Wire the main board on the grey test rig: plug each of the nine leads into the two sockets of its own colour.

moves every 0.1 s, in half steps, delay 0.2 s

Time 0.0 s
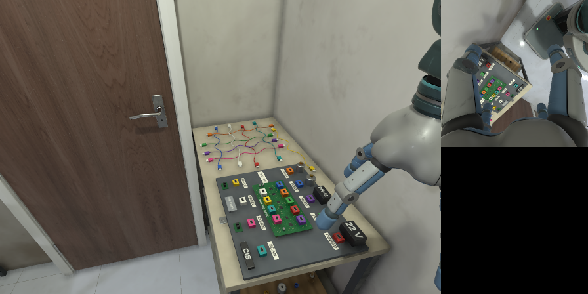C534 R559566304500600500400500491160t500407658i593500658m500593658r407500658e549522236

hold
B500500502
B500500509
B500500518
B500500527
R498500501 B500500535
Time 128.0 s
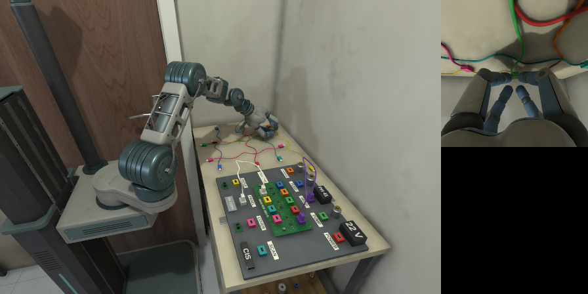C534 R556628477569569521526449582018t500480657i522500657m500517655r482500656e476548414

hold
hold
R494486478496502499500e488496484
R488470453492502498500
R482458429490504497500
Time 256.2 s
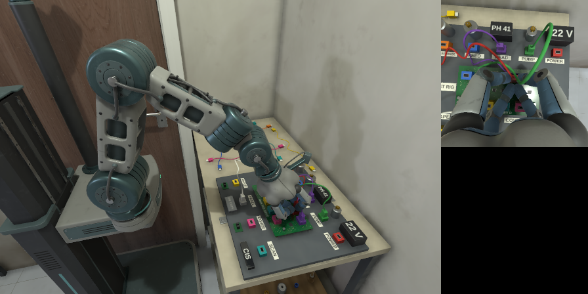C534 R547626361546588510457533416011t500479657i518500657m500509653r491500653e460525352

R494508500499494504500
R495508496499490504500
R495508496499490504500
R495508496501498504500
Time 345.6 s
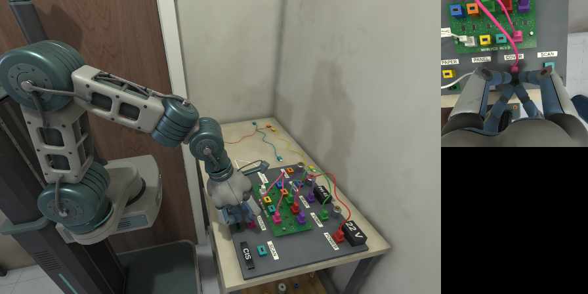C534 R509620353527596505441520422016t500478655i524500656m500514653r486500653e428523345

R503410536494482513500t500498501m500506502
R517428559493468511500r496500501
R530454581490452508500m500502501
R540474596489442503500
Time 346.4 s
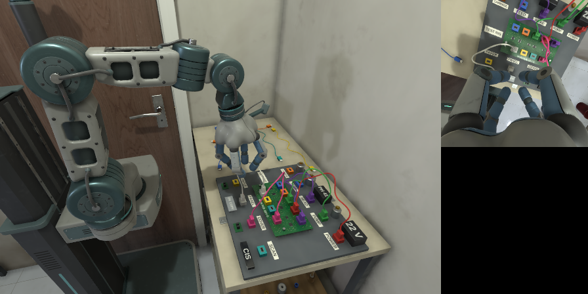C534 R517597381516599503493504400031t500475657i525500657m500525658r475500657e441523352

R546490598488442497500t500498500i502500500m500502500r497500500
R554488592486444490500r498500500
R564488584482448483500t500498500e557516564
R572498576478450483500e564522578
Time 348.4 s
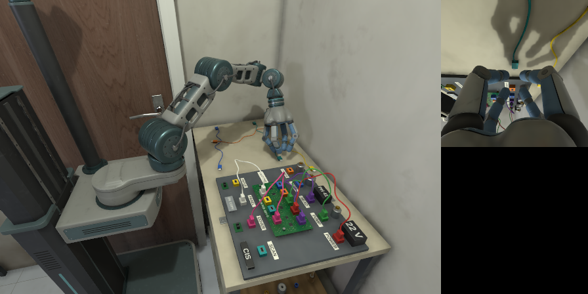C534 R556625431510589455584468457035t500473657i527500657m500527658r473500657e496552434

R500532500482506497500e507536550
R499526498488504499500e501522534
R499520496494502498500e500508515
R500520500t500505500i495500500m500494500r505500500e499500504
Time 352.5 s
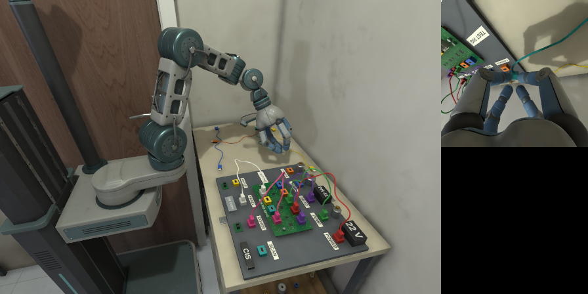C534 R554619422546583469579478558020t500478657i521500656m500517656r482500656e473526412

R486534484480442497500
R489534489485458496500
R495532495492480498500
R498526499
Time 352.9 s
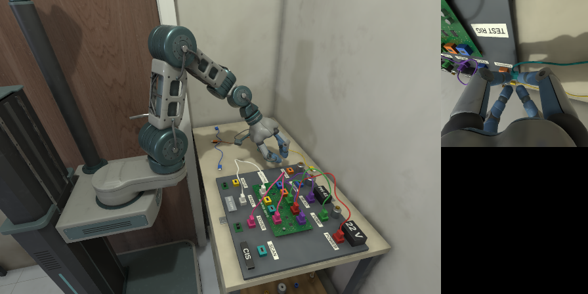C534 R551627418559578481544488589020t500478657i521500656m500517656r482500656e471525406

R500520500
R500512500
hold
Rt500503499i500500501
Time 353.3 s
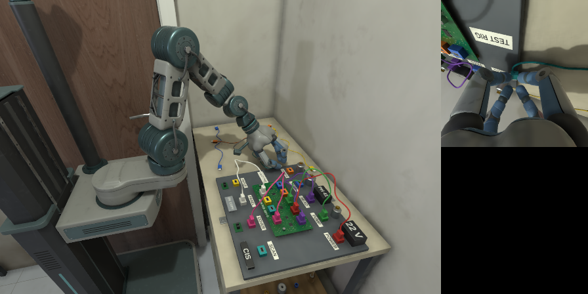C534 R551631418560578482542489590020t500478657i520500656m500517656r482500656e474526408

hold
hold
R497508503503496490500t500502499
R495512505505492481500t500501500
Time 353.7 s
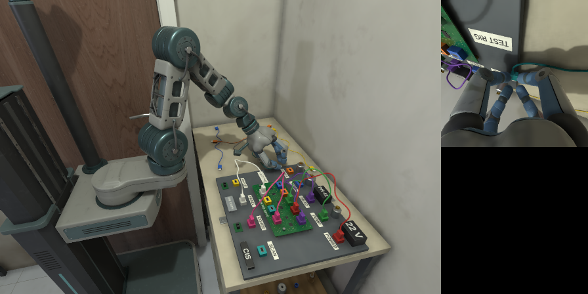C534 R551631418560578482542489590020t500478657i520500656m500517656r482500656e474526408

R493514504505490474500t500499500i500500499
R495514503505492474500t500501500
R498516501505494483500t500499500i499500499e514516523
R499518502504496493500i501500501m500502501r498500501e514516510
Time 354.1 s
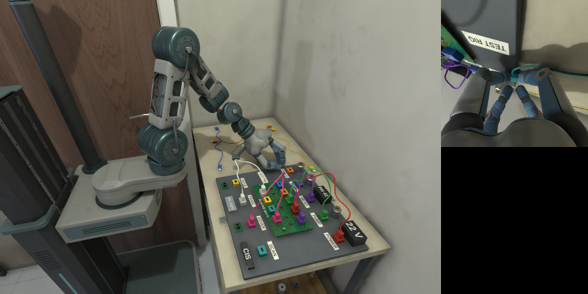C534 R551632419573567488534479592020t500478657i521500656m500517656r482500656e474527412

R500516500502498499500t500502499i496500499m500497499r502500499e508512500
R501512504r503500499e504506495
R501504504e499502487
R501494502
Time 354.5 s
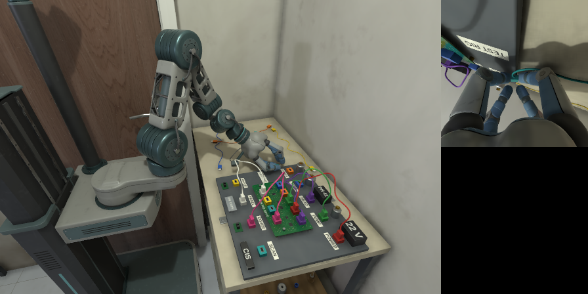C534 R550632418576564489532478592017t500479656i521500657m500516656r483500655e474529412

R499486502
R500478500i496500498r499500500
R501476498t500501500i497500499m500501501r498500501
R502478499e487494472
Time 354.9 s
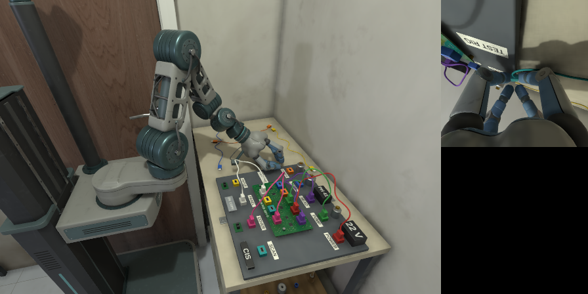C534 R550629419576565490532477592017t500479656i522500657m500515655r485500655e472527408

R501486498
hold
hold
hold
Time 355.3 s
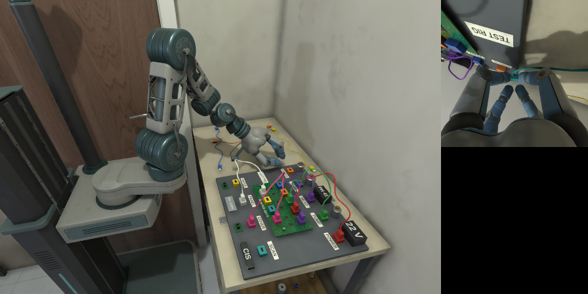C534 R550626418576565490532477592019t500478657i522500657m500516656r483500656e471526404

hold
Rt500504498i494500497m500497498r503500498
Ri493500497m500496497r504500498
Rt500505498i492500497m500495497r505500498
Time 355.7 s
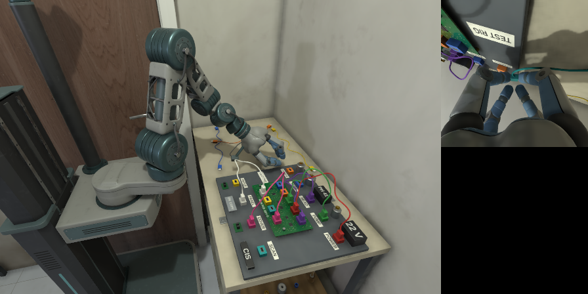C534 R550626419576565490532477592017t500479656i521500657m500515655r484500655e471526404

hold
Rm500498500
Rm500499500
hold
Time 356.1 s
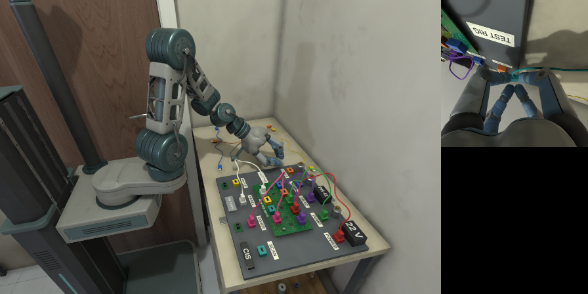C534 R550626419576565490532477592013t500479656i521500657m500512654r487500654e471526404

R500498500502500501500
R503482503508504510500
R502460507517510521500e476484431
R500438515530522521500i491500496m500498499e468484427
R496426522542534514500
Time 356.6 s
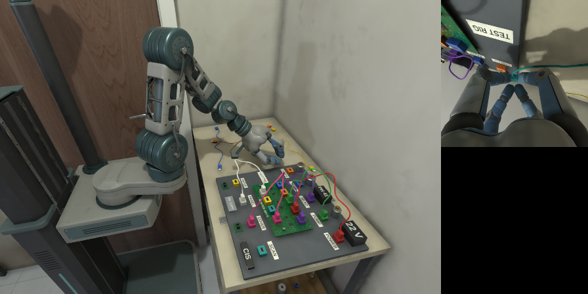C534 R550621420569572492539473588013t500479656i521500657m500512654r487500654e468525397

R493418533551544512500t500506498i489500495m500496498r504500498
R492412537555552511500t500507497i488500494m500495497r506500497
R492408537555556513500t500508496i486500493m500493496r507500496
R491410533554558515500t500509496i484500492m500492495r508500495
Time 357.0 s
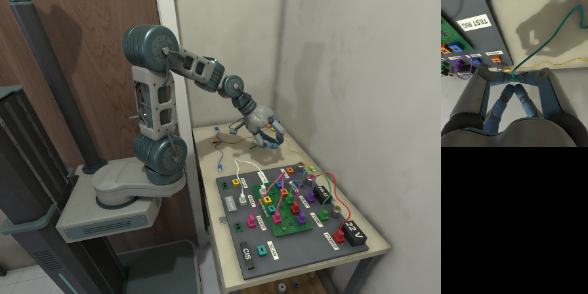C534 R549606426561579498563453561012t500480656i520500657m500511653r488500654e461522387

R489426518554560515500t500510496i482500491m500491495r509500495
R489446495550562514500r509500495
R491476466546564515500
R491500443544566514500t500510495
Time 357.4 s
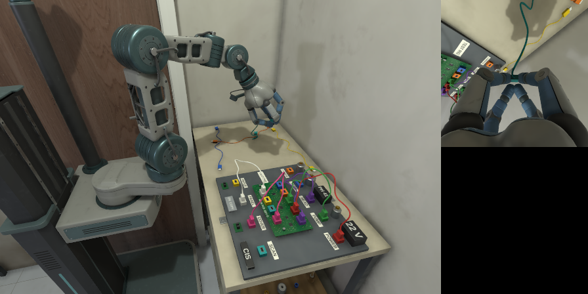C534 R546591429552585504585447509010t500480656i520500656m500509653r490500653e457522384

R491514429541568516500
R489514426541568516500
R487516428539568515500
R485518427537570515500
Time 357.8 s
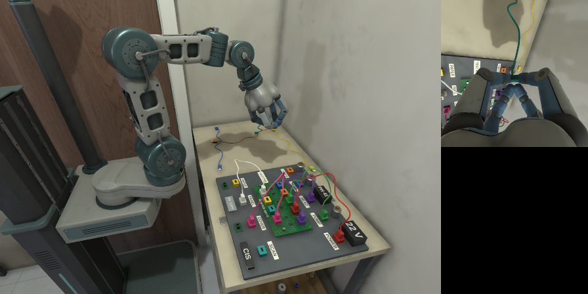C534 R544592414544589507578466447010t500480656i520500656m500509653r490500653e453522377

R480528428536572512500
R477536427535572508500
R472542428534572505500
R470544427534572505500e468504474
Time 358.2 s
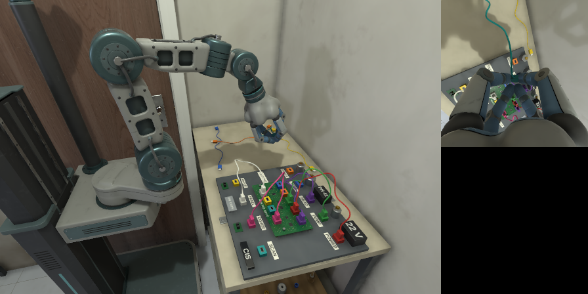C534 R540598401541591509547487412010t500480656i520500656m500509653r490500653e447523372

R472546430534572505500
R474546429536572506500
R473546426534570505500
R473548424532566503500
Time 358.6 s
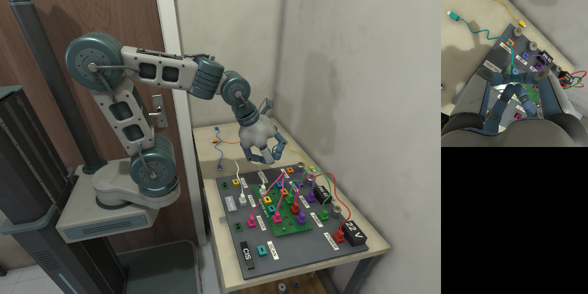C534 R534609384543590509489515402010t500480656i520500656m500509653r490500653e441523367

R473546424525550499500
R475546427518534495500e491496458
R476542435514522495500t500509496i484500492m500493496r508500496e495492434
R479536442512516495500t500507497i487500494m500496498r505500498e499492437
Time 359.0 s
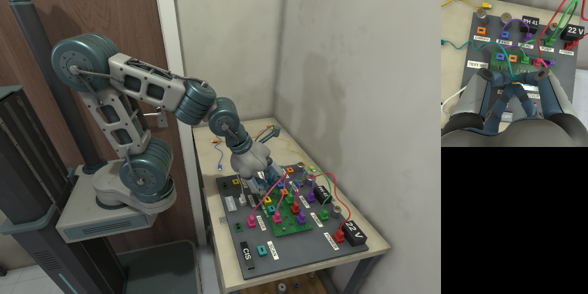C534 R530617370546588510460530413010t500480656i520500656m500509653r490500653e437523363

R487520465505510495500i488500494r504500498e498496462
R495508488t500503499i493500497m500501501r499500500
R500500500500500500500
hold
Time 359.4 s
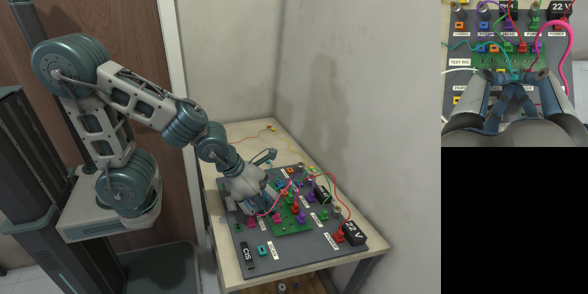C534 R527622362549586510454536419012t500480656i521500657m500511654r488500654e437522355

R499500498r501500500
hold
R500500500
hold
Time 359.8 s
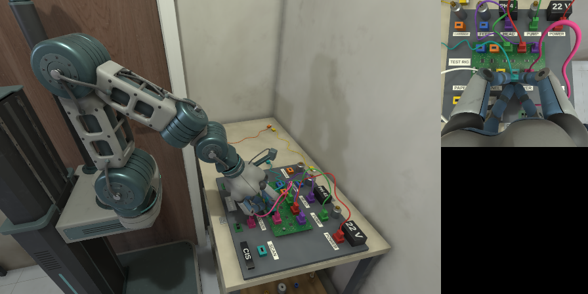C534 R527622362549586511454536419012t500480657i521500657m500511654r487500654e437522355

hold
hold
hold
R502502501
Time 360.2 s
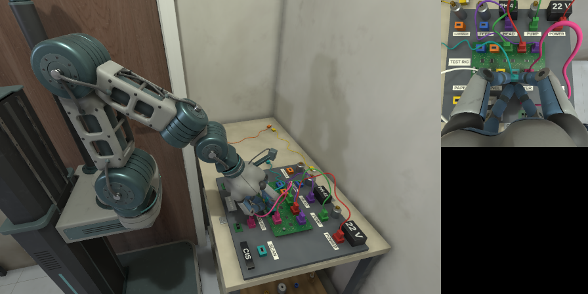C534 R527622362549587511454536419012t500480657i521500657m500511654r487500654e437522355

R510504501
R520508501500498500500
R524510504500496500500
R520508503e527500491
R512506501e518500488
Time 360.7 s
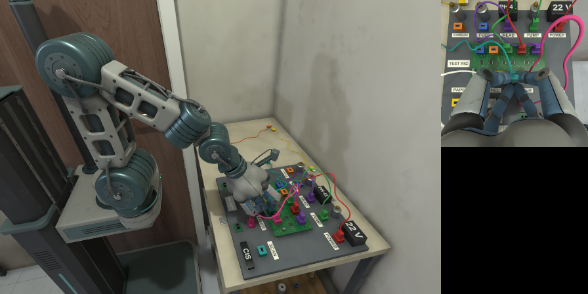C534 R530624363549587511455536418013t500480657i521500657m500511654r487500654e442522355

R506506500e511502491
R502508501e506502493
R499508502e506502493
R500506500
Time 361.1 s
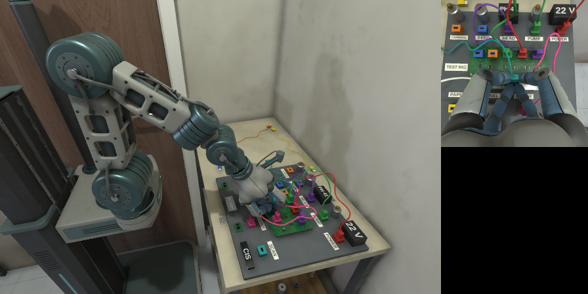C534 R532625363549587511456536418013t500480657i521500657m500511654r487500654e445522353

R500506500
R500508500
Rt500505498r502500499
R500504500t500506497i490500495m500497498r504500498
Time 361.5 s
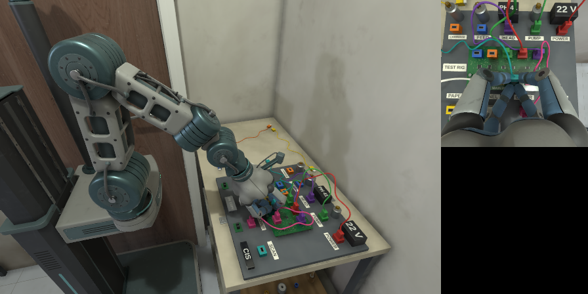C534 R532626363549586511456536418013t500480657i521500657m500511654r487500654e446522353

Rt500507497i488500494m500495497r506500497
Rt500508496i486500493m500493496r507500496
Rt500509496i484500493m500492496r508500496
Rt500510496i482500492m500491495r510500495
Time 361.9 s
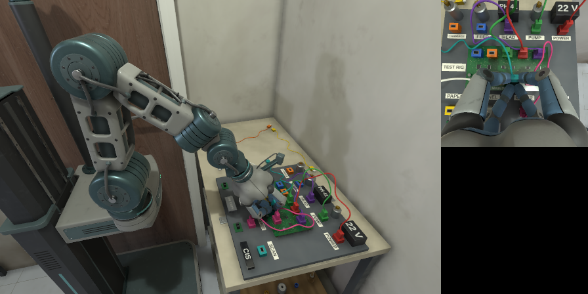C534 R532627363549586511456536418011t500480656i521500656m500510653r489500654e446522353

R498504499t500511495i481500491m500490494r510500494e501502490
R498506499
R498508499r510500494
hold
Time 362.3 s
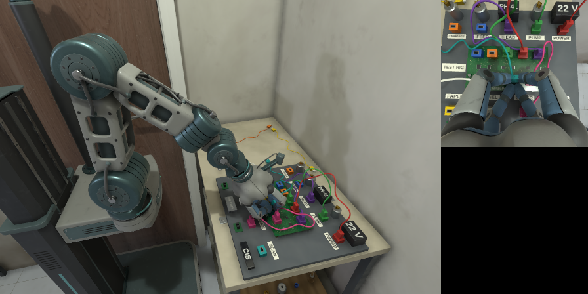C534 R532627363549586511456536418009t500481656i520500657m500509653r490500653e446522351

hold
hold
R496504499501502502500t500513494i478500489m500488493r513500493
R494504498501506502500i477500488m500487492r513500492
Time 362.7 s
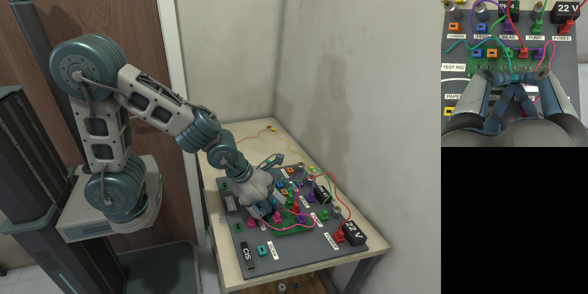C534 R532627363549586511456536418009t500481656i520500657m500509653r490500653e447522351

R494504498499508502500
R492504500499508502500i477500487m500487492e495502495
Re494502492
R490506497502504501500
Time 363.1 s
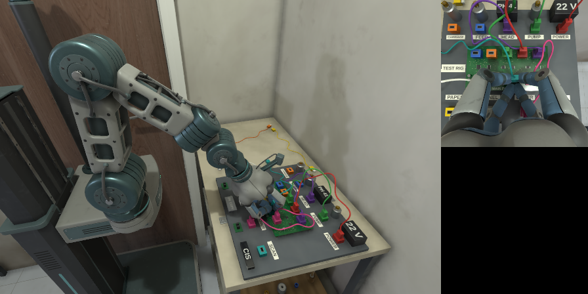C534 R532627363549586510453536419008t500481656i520500657m500509653r490500653e446522351

hold
hold
R494506498
hold
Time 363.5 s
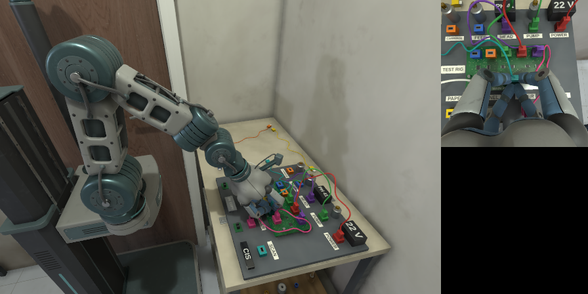C534 R531627363550586509452537420008t500481656i520500657m500509653r490500653e445523351

hold
R492506498
Re498502493
R490506497
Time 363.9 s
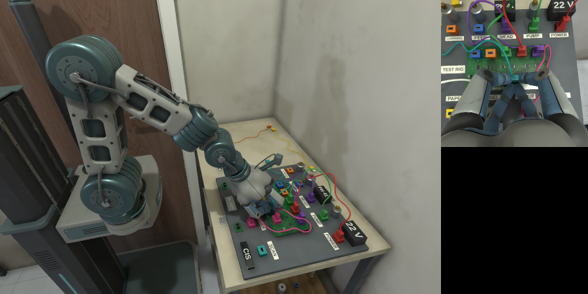C534 R531627363550586509452537420008t500481656i520500657m500509653r490500653e445523351

hold
hold
hold
hold
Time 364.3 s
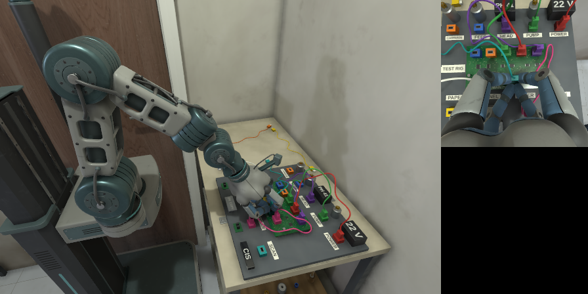C534 R531627363550586509452537420008t500481656i520500657m500509653r490500653e445523350

R492506498
R491506495499502504500
R490508497499506502500
R491508502499510502500
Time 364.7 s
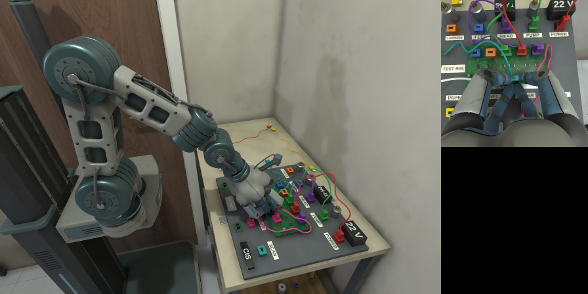C534 R531627363550586509452537420008t500481656i520500657m500509653r490500653e444523350

R491508502501504502500
R494508500501494504500
R495508496499490504500
R495508496499490502500
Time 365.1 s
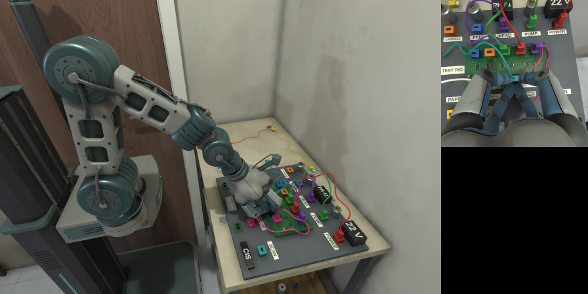C534 R530627363550586509451537421008t500481656i520500657m500509653r490500653e444523350

R494508498499498502500
R494508500501506502500
hold
hold
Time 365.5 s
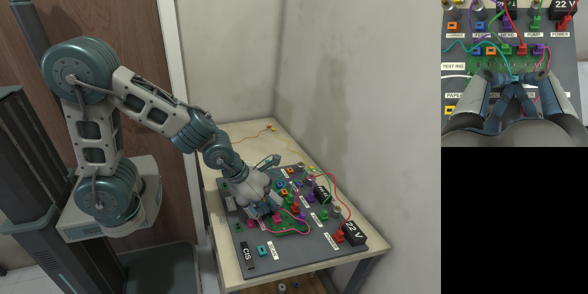C534 R530627363550586510452537420008t500481656i520500657m500509653r490500653e444523350

R494508498
hold
hold
R497508497
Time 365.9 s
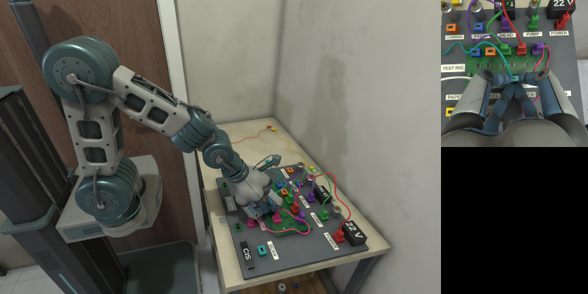C534 R530627363551586509452537421008t500481656i520500657m500509653r490500653e444523350

R497508495499498504500
R497508495499488504500
R497508497499480502500
R496508501499496502500
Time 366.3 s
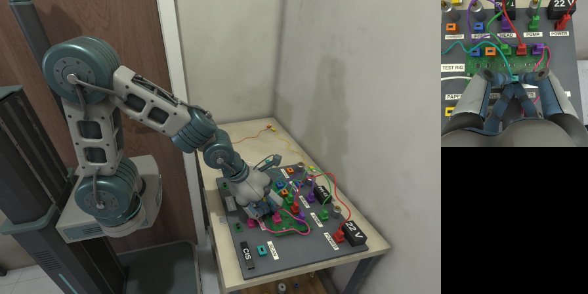C534 R531627363550586511455536419008t500481656i520500657m500509653r490500653e445523349

R495508505499516502500
R495508505501528504500
R495508503501528504500e502502507
R496508499499508504500e501506496
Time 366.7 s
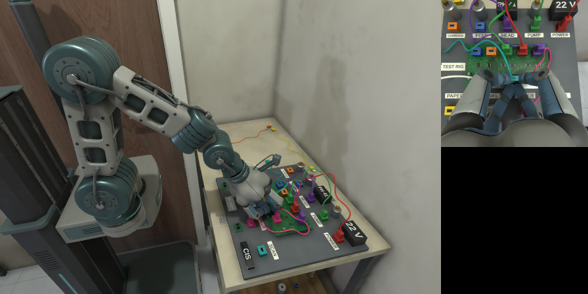C534 R531627363551586507448537423008t500481656i520500657m500509653r490500653e445523350

R493508496499486502500
R495508496499484502500
hold
hold
